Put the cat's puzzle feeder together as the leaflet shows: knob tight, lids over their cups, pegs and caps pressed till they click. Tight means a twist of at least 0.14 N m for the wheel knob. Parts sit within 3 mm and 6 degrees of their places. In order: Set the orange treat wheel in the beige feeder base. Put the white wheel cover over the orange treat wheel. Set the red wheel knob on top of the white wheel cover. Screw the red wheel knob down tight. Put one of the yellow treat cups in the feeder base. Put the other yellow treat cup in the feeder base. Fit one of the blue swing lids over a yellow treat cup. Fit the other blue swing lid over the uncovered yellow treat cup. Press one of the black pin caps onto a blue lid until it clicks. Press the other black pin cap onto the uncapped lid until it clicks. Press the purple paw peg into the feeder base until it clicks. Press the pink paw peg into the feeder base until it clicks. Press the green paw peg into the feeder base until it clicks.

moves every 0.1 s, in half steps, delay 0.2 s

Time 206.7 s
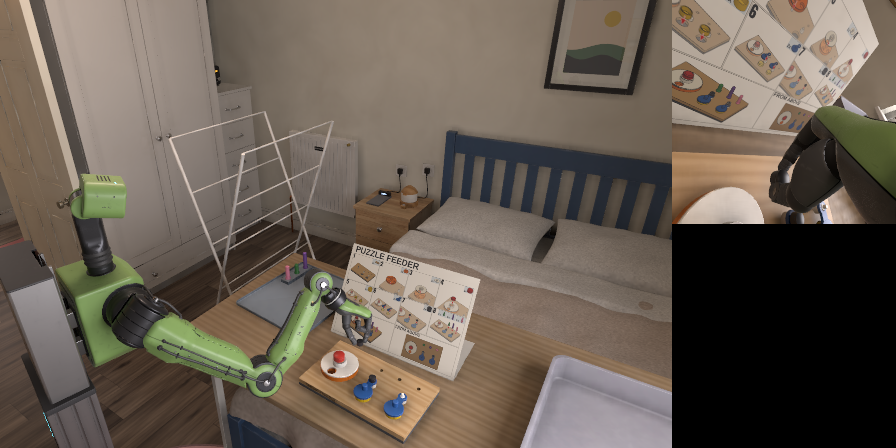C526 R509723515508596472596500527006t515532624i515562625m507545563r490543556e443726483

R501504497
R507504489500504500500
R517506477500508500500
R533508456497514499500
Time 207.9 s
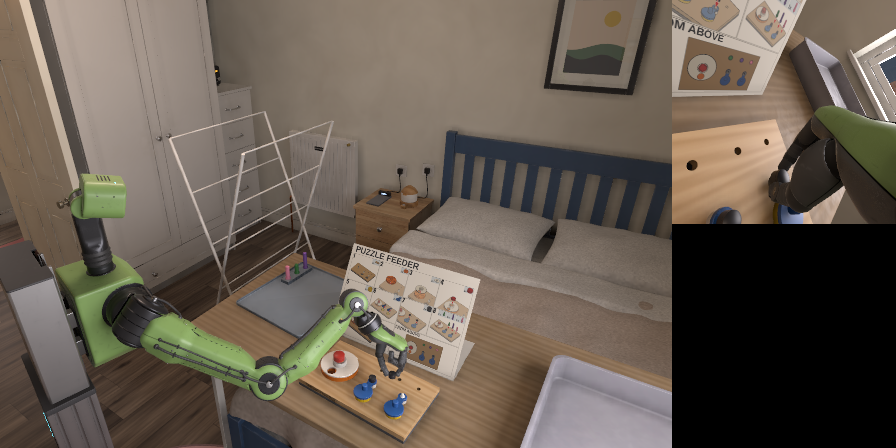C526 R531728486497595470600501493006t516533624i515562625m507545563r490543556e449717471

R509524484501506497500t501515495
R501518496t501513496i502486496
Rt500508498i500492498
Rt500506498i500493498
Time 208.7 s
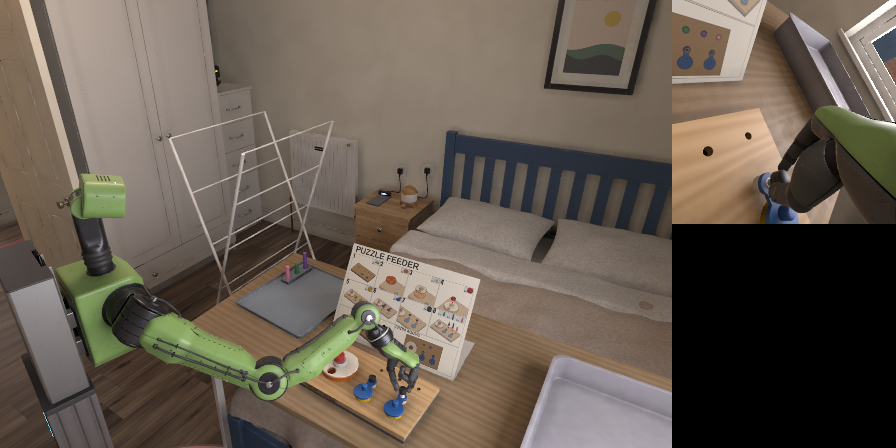C526 R536732479496596472599500485006t516532624i515562625m507545563r490543556e451714468

hold
R499502498
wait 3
R500506500
R500510500499498503500
R498512501
R498512501499498503500
hold
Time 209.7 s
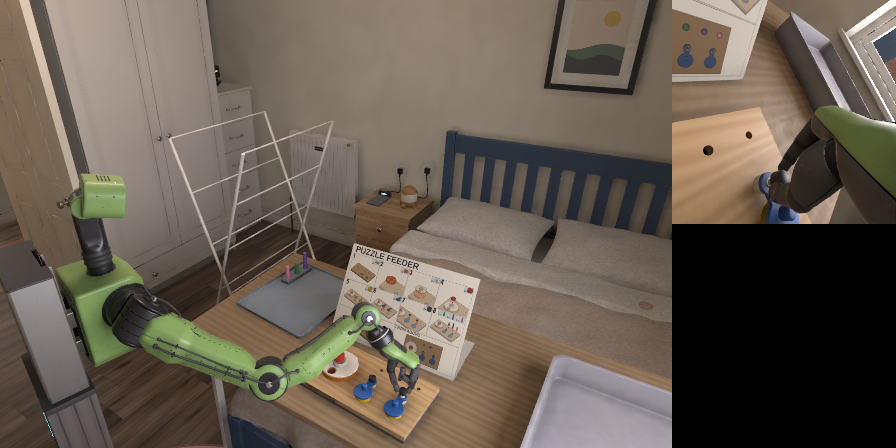C526 R536733478495596471599501486006t516532624i515562625m507545563r490543556e451714468

R500504500
hold
hold
R500504500t500509498i501491498
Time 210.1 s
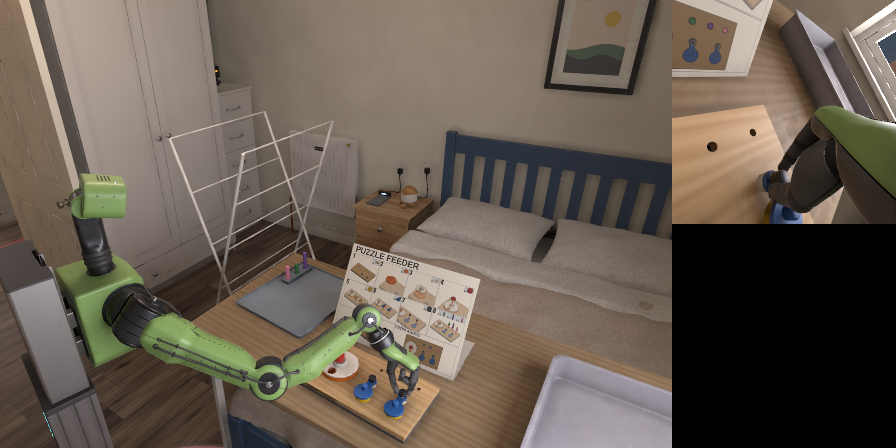C526 R536734478494595470599502486006t516532624i515562625m507545563r490543556e450714469

R500510500t500512497i502488496
R498514501
R497516499t501513496i502487496
R499518498t502516495i503485495
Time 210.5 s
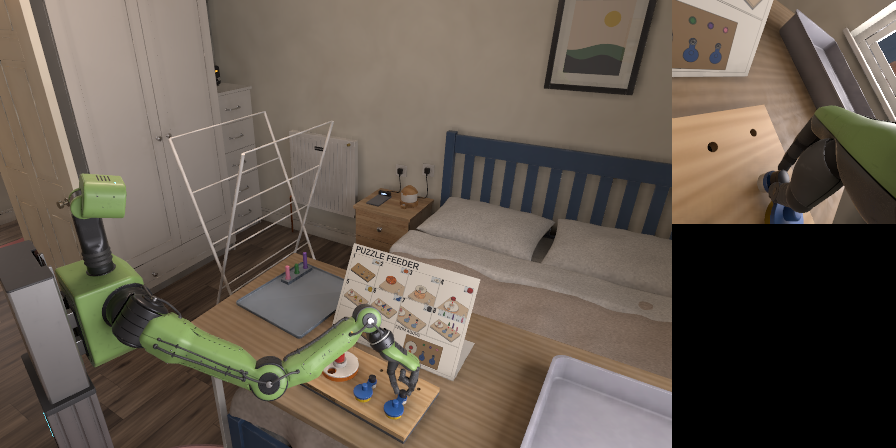C526 R536735478494595470599502487006t515532624i515562626m507545563r490543556e450715469

R499518498t503518494i503482494r500500499
R500518500t503520493i503479492m500500499
R501514497t503522492i504477491
R501514496t503525490i505475489
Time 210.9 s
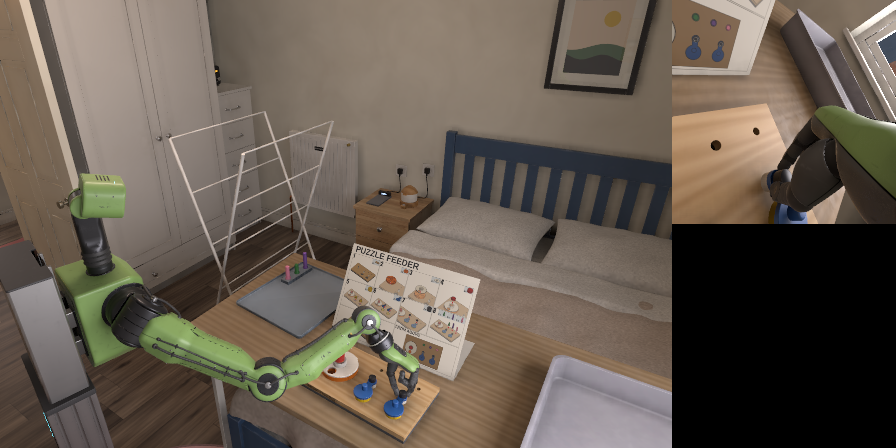C526 R535736479495595470599501487004t515534624i516561625m507545563r490543556e450715468

R501514496501502502500t504526489i504474488
Rt505527489
Rt506528488
R498516494
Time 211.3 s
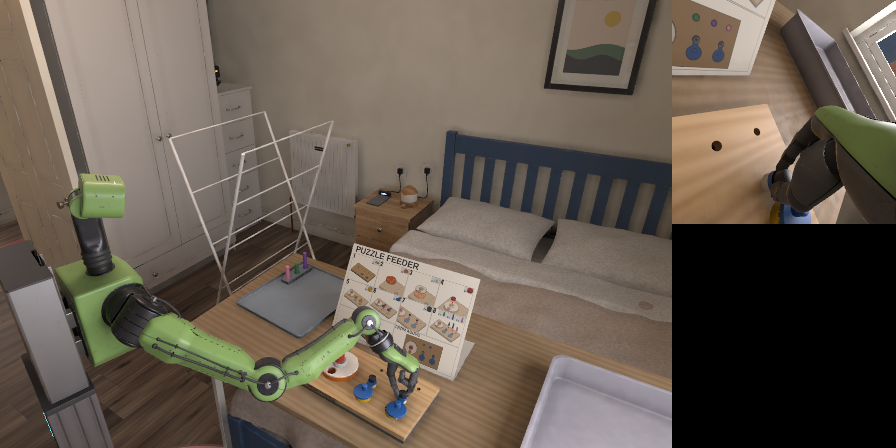C526 R536737479495596471599501486004t514534624i516560625m507545562r490543555e450715469

hold
R501520496t504526489i504476489
R501522496
hold
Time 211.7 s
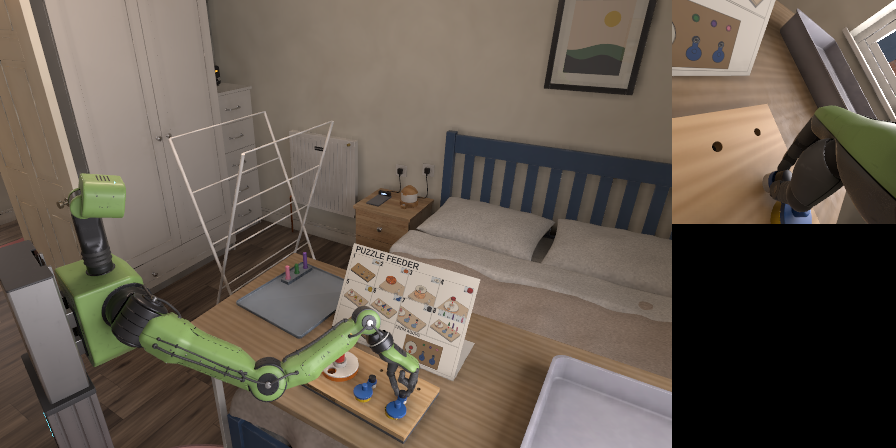C526 R536737479495596471599501486003t515534624i516560625m507545562r490543555e450715469

Rt505526489i501475489
R501522497t505528487i500474487
hold
R499520492t504526489i505475489
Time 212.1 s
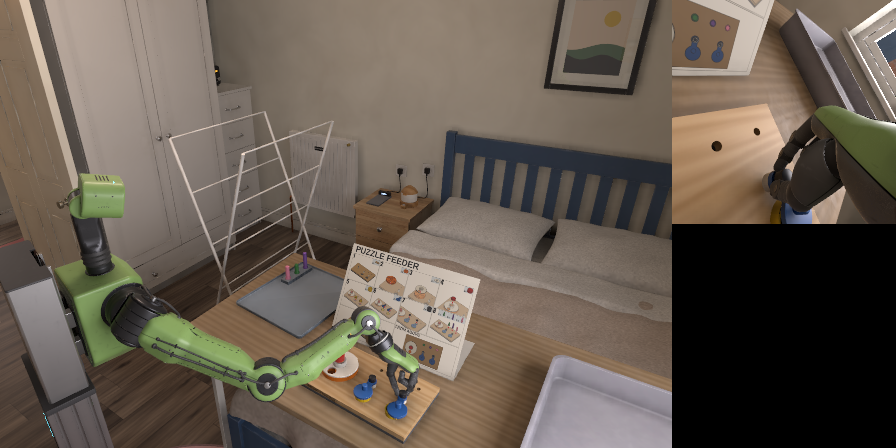C526 R536737479496596471599500486002t515535623i519559625m507545562r490543555e450716468

R499522490t503525489
R499524490
R499526490t503524490i505476489
R499528490t503523491i505477490
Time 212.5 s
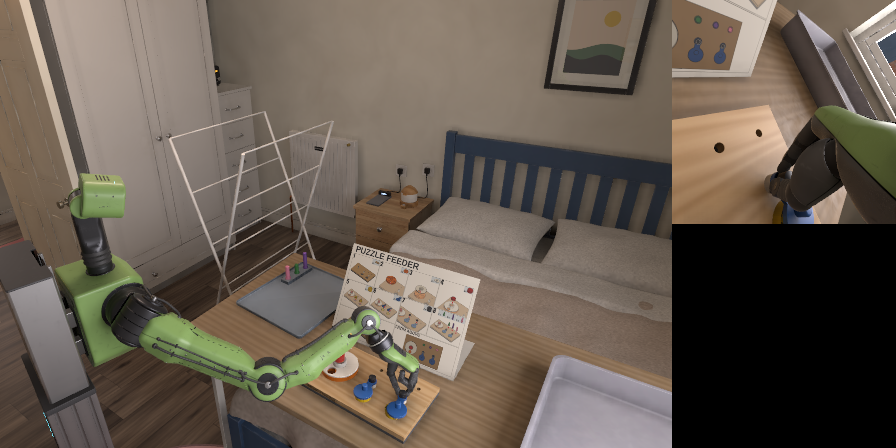C526 R536737479496596471599500486001t517536623i516559625m507545562r490543555e450716469

Rt501522491
hold
Rt501521491i504477490
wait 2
R501524491
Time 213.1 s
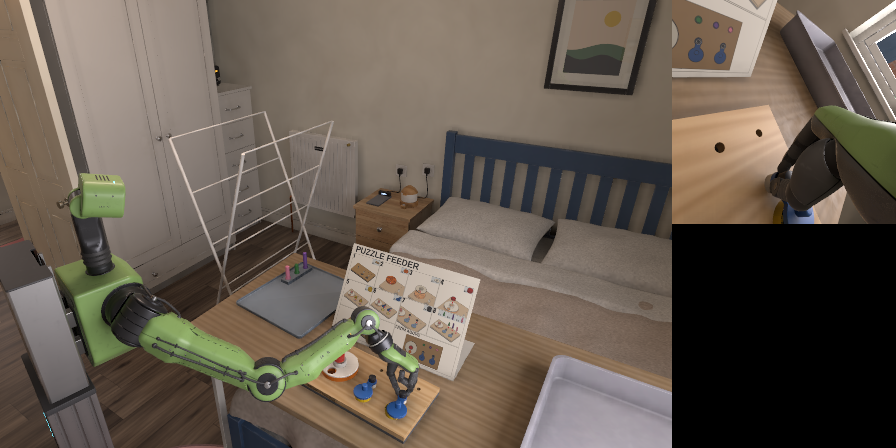C526 R536737479496596471599500486000t517537623i516560625m507545562r490543555e450716469

R500514489
R502504487t503522491i497480490
R502496487499500503500
R502486487t502518492i498484492
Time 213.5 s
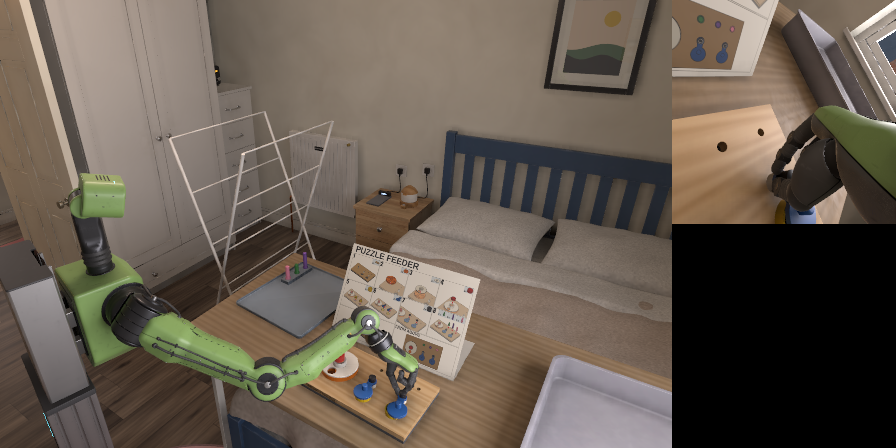C526 R535737480495596471599501486000t515538622i523555624m507545562r490543555e450716469

R500480489t502514495i500491496
R499482492t503510497i500494498
R500486500t501493503i498509504m500499509r500498508
Ri497508503
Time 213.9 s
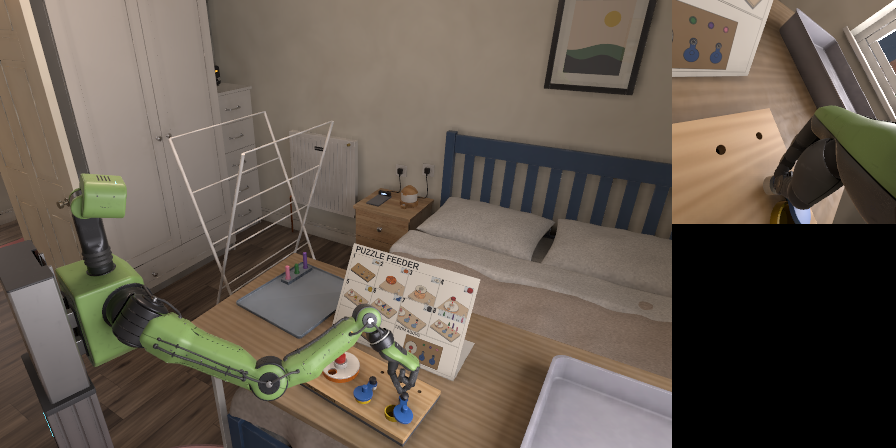C526 R535734478494595471599502486000t514542621i518550622m507545562r490543555e450714468

Ri498507502
Rr500499505
Rm499500502r500499503
Rm499500502
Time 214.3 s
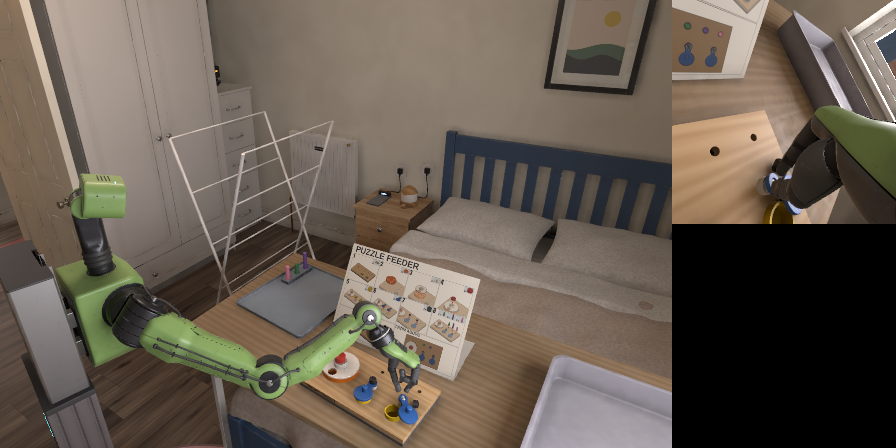C526 R535732478494595471599502486000t514536624i516558625m507543571r490541563e451713469

Rm500500502
Rt500496500i499503500m500500502
R501494496t500488500i499511500
R501488491501502502500t500487500i499513500
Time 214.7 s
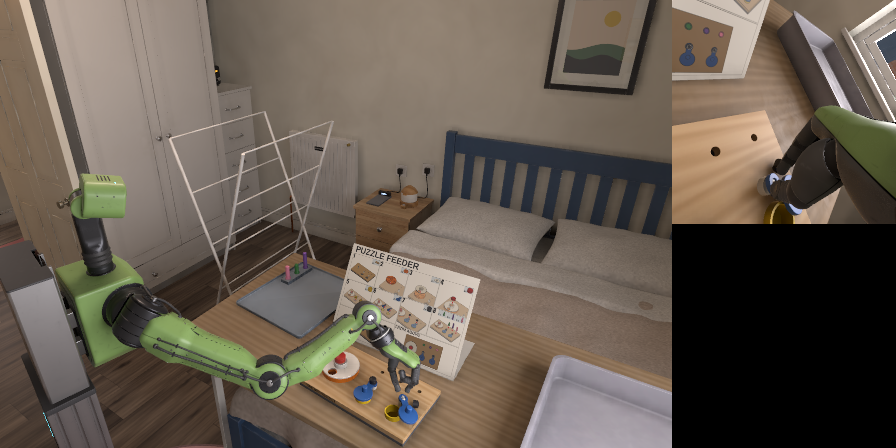C526 R535732478494595471599502486002t515535624i516559625m506543573r490540566e451713469

R502490487505510507500
R502496482510518511500
R505502477513524512500
R505504473515526512500
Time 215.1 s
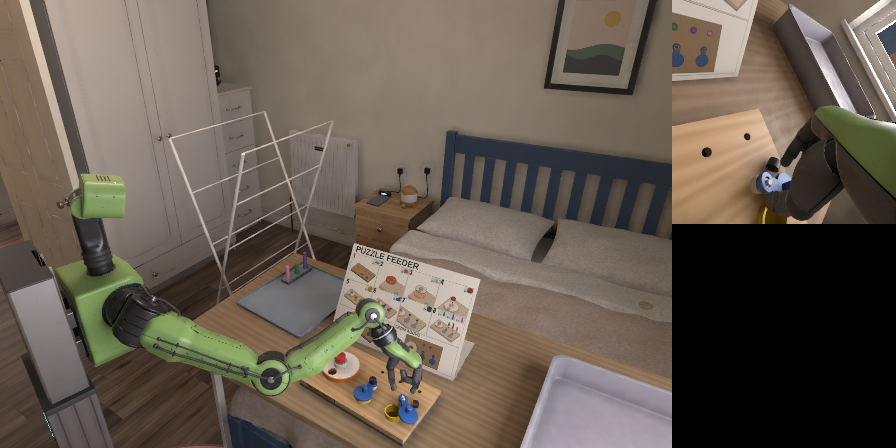C526 R536730476489596474598506481021t514522624i515572626m506543574r490540566e452711469

R502508476512522509500
R500512483506514506500
R499518490503508503500
R499522496500506500500
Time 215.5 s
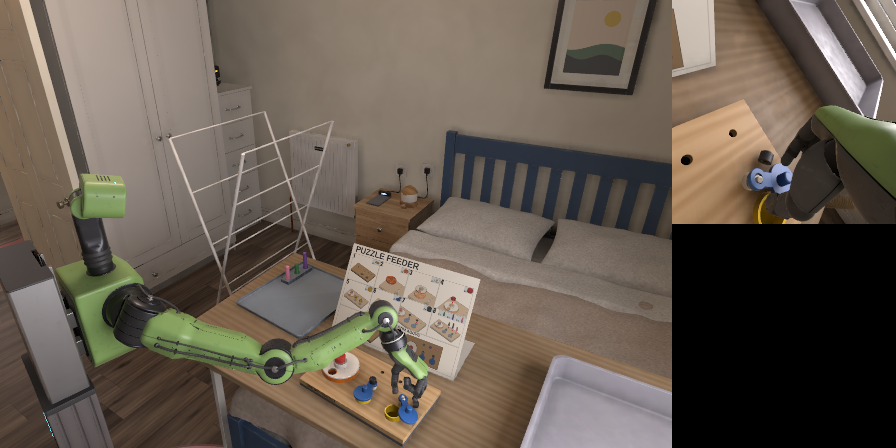C526 R536731472478596486593516466022t514521624i515573626m506543574r490540566e455703471

R497518497500504500500
R495508498500506500500
R492502496499508498500
R490502495500508500500
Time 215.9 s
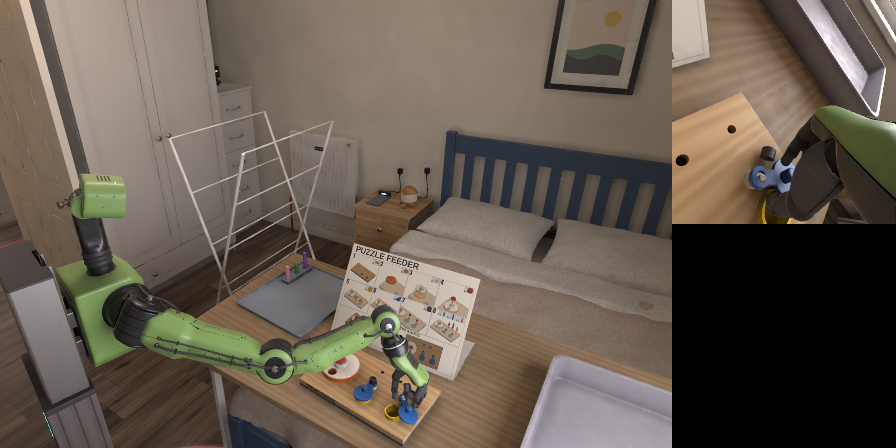C526 R536734471476596488591518462022t514521624i515573626m506543574r490540566e456703471

R487502494500508500500
R488502496500508500500
R488502496500508500500
R488502496500508500500
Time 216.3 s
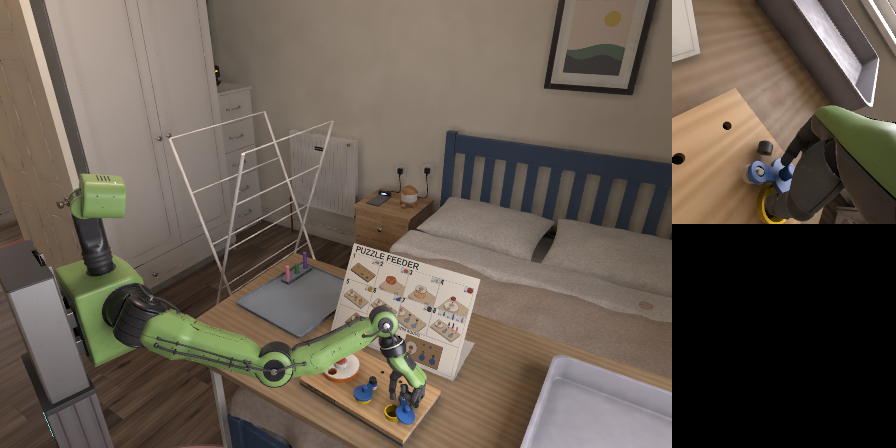C526 R534734470476596489588517456022t514521624i515573626m506543574r490540566e455704470

R489502498500508500500
R489502498500508500500
R489502498500508500500
R487502498500508500500
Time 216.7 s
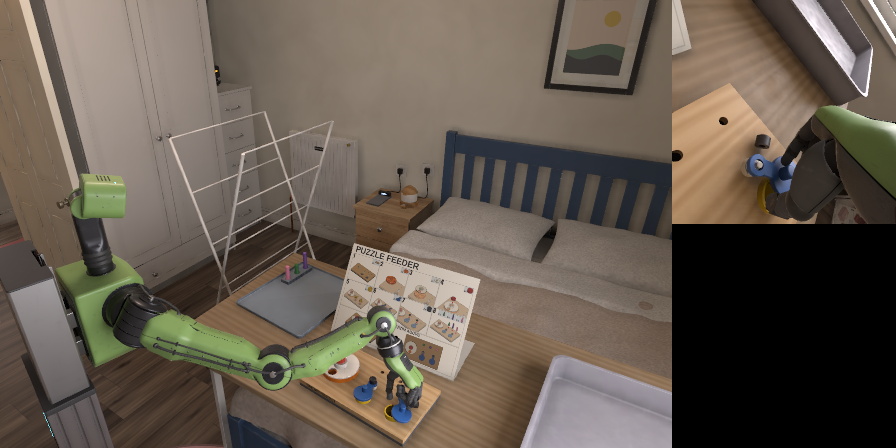C526 R532734469475596491585517451022t514521624i515573626m506543574r490540566e454706469

R487502500500508500500
R488502502500508500500
R488502502501506502500
R490502501501504502500
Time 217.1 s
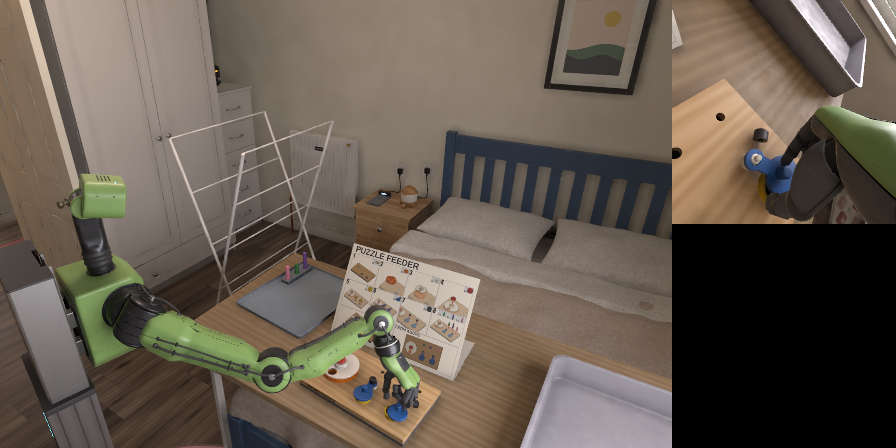C526 R530734470475596492582517445022t514521624i515573626m506543574r490540566e454707468

R494500500500502500500
hold
hold
hold
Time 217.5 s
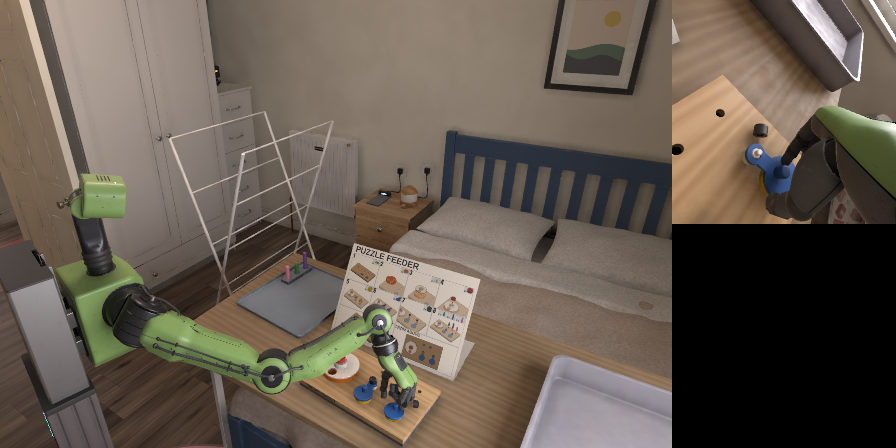C526 R528734470474596493580517443022t514521624i515573626m506543574r490540566e453708468

R497502499500502500500
hold
R496502501
hold
R500504500
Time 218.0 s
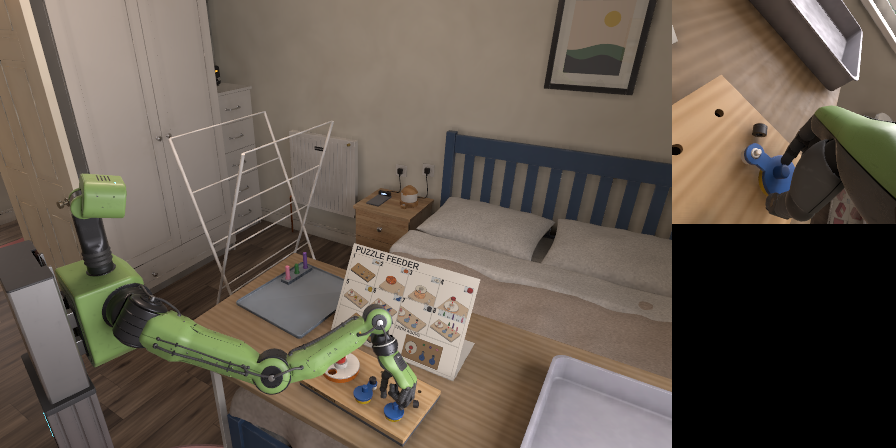C526 R528734470474596493580517443022t514521624i515573626m506543574r490540566e453708468

R503502497500498500500
R502496499499494496500
R500488500495492493500t501502500i500499500
R504480501494486489500t501507499i501493499m500500499
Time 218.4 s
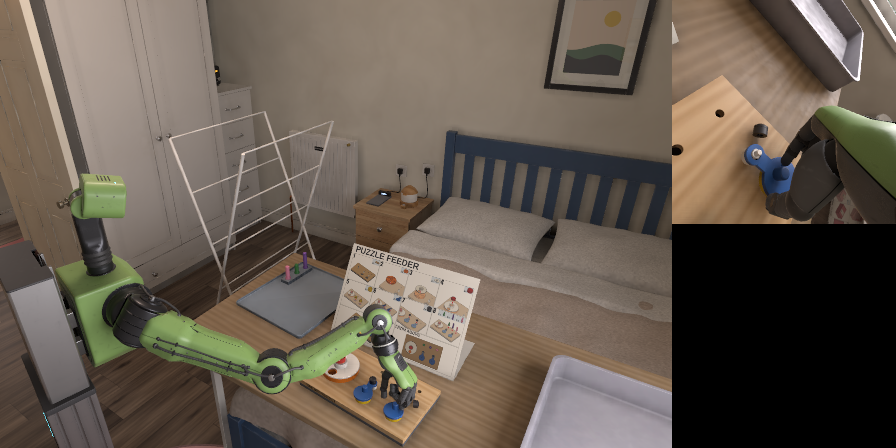C526 R529734470474596493581517443022t514521624i515573626m506543574r490540566e453708468

R516474498493480486500t500502500i500497500m500501500
R538482493493472486500t501508499i501493499m500500499r500500499
R557496488492466490500t500498500i500501500m500500501r500500501
R558506490494466494500r500500501
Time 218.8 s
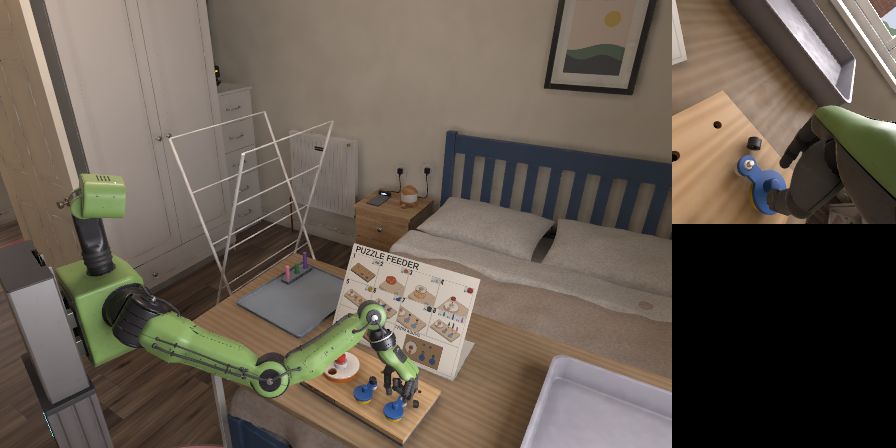C526 R532729469485598485588507454016t515525624i515569625m506544574r490540566e453709466

R550512493494472496500
R538518495496482495500i499501500
R528524494501492496500
R520532495503498497500r500500499
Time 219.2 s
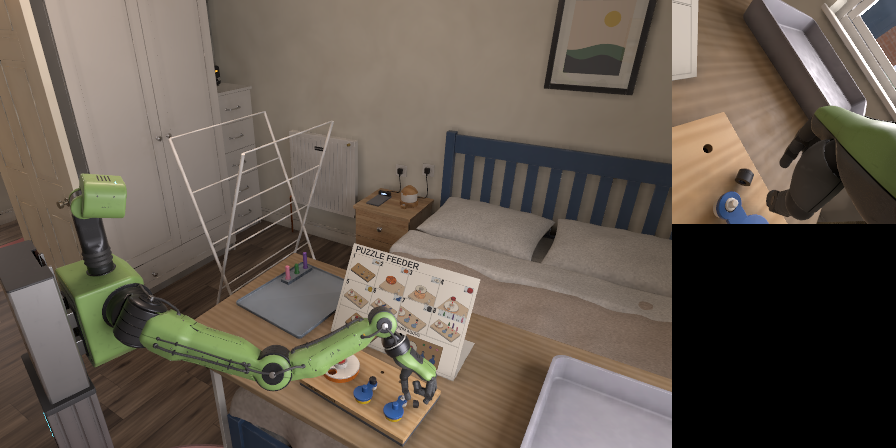C526 R544730467493597478597501475017t515524624i516569625m506544575r490540567e455705467

R511538496504502499500
R504536499
R502528499
R501518502
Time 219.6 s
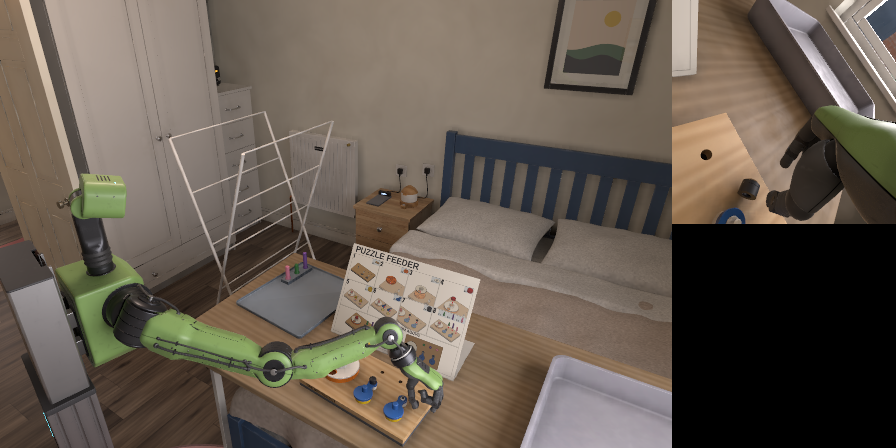C526 R548737466494598480597501476018t515524624i515569625m506544575r490540566e455703469

hold
R499502504
R500500506500498500500
R500502506
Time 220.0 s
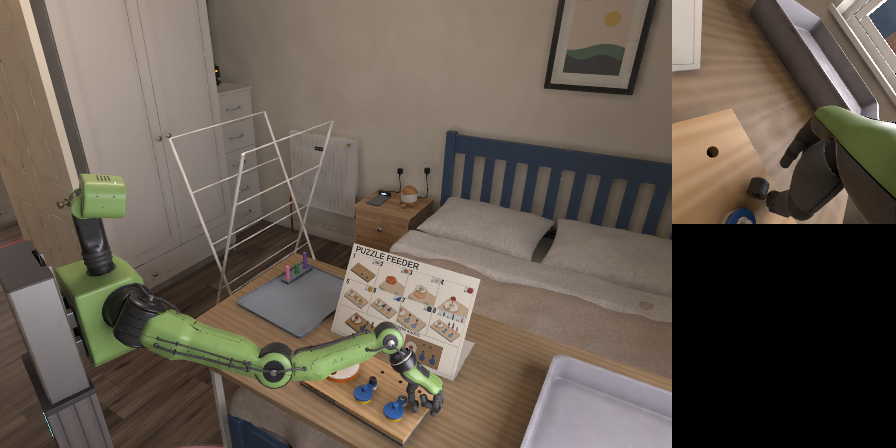C526 R548740466495598480597500476018t515524624i515569625m506544575r490540566e455705469

R501502508500498500500
R501502508500496500500
R501500508
R501502508500498500500
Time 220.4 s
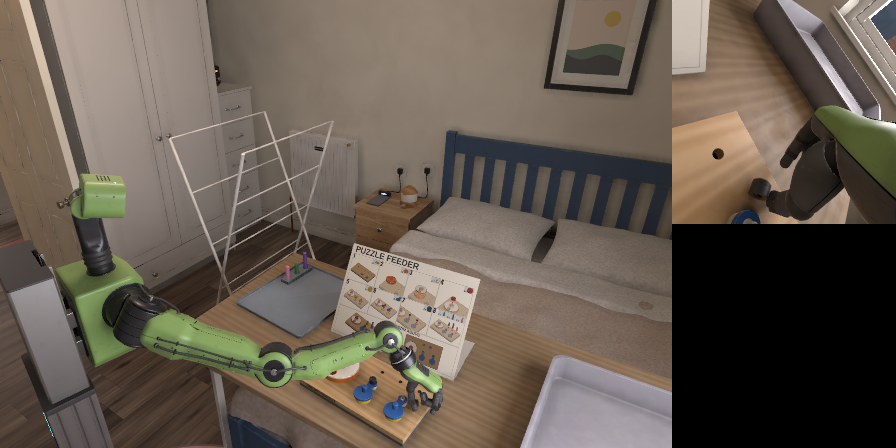C526 R548740468495598480597500477018t515524624i515569625m506544575r490540566e455705470

R501502508499498498500
R501502508500496500500
R501502508
R501502508500498500500
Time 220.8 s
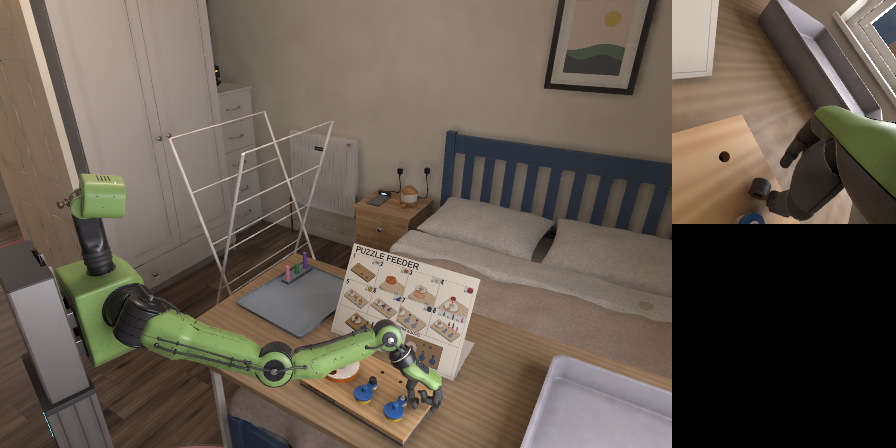C526 R549740470496598480598500479018t515524624i515569625m506544575r490540566e455705471

R500502506499498498500
R502502506500496500500
R503502508
R501500508500498500500
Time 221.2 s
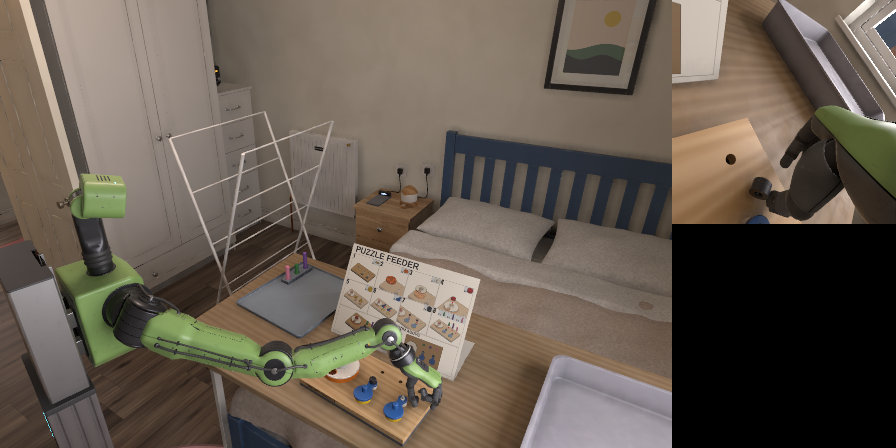C526 R549740471496598480598500481018t515524624i515569625m506544575r490540566e455705471

R501502508500498500500
R500502506500498500500
R499502504
R499502504500498500500
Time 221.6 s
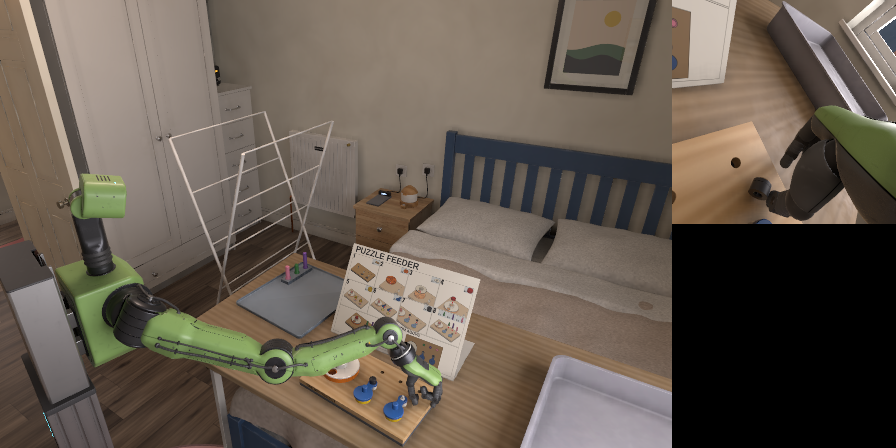C526 R549740473496598480599500484018t515524624i515569625m506544575r490540566e455704472

R501502504
R501502504
hold
hold
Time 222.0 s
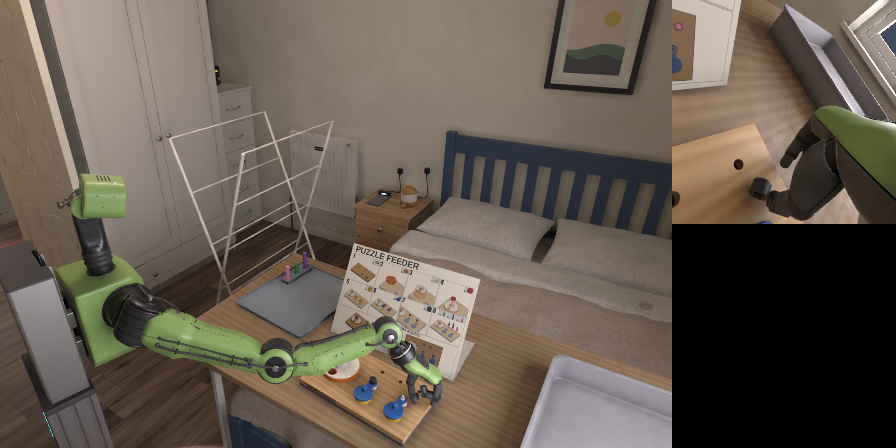C526 R549740474497598480599500485018t515524624i515569625m506544575r490540566e455704473

hold
R499500498
R499496496
R499488496
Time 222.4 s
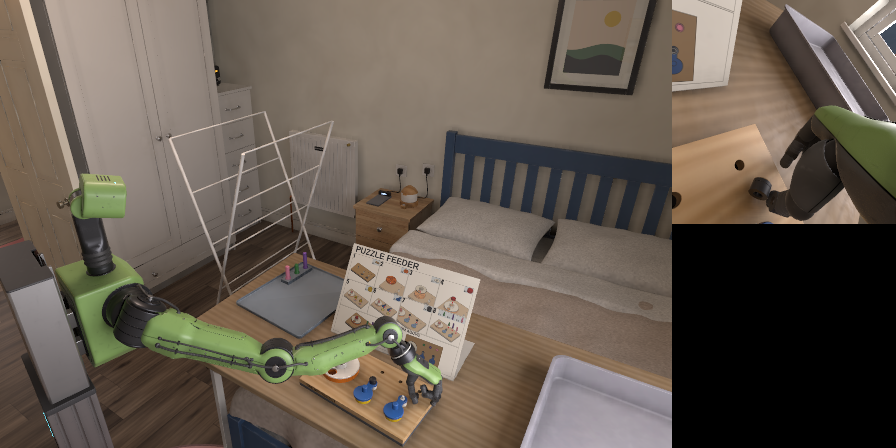C526 R549740474497598480599500485018t515524624i515569625m506544575r490540566e455704473

R496480501t500502500i500498500
R486476515497498499500t501508499i501492499m500500499
R478478527t500502500i500498500
R478492527498498501500t500510498i501491498m500500499r500500499
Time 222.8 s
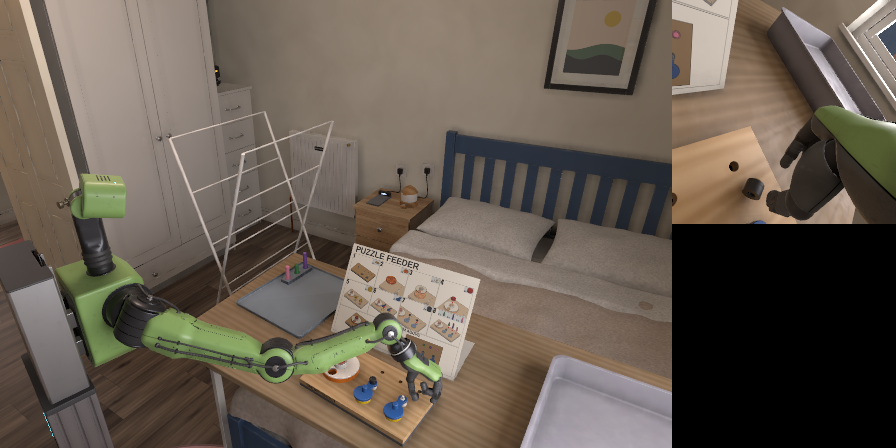C526 R549736474497598479599500485016t515525624i515568625m506544575r490540566e455704473

R484504521t502521493i503480493m500500497r500500497
R491508510t499497501i499503501m500500501r500500501
Rt499490503
Rm500500502r500500502
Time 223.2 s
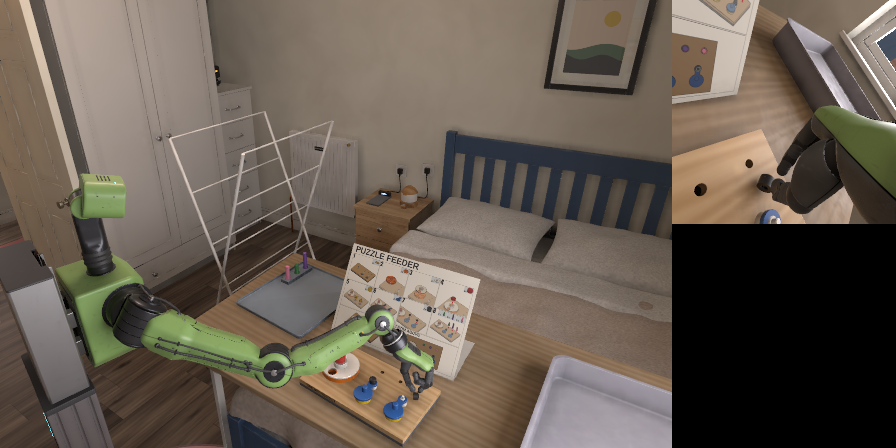C526 R545734479497598478599500486000t516540620i517553621m506544572r490540564e454708473

hold
hold
R500506500
R500512500
R498518501
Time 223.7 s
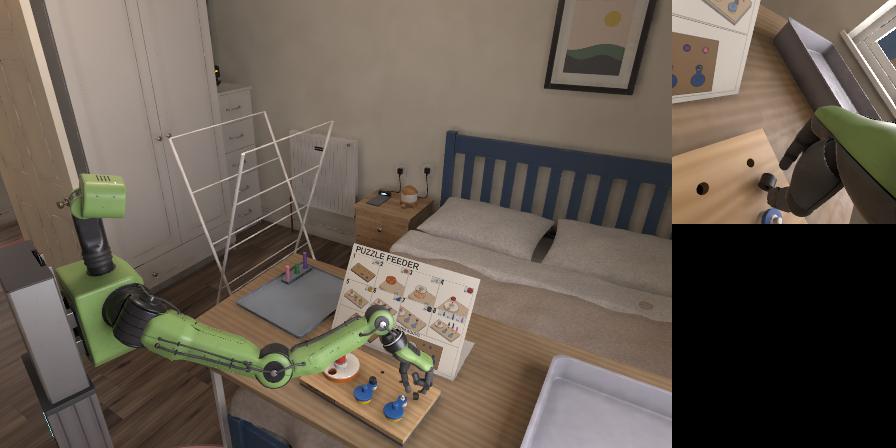C526 R545734479497598478599500486014t515527625i515567625m506544574r490540566e454708473

R500520500
R500520500
R498516501
R498510501
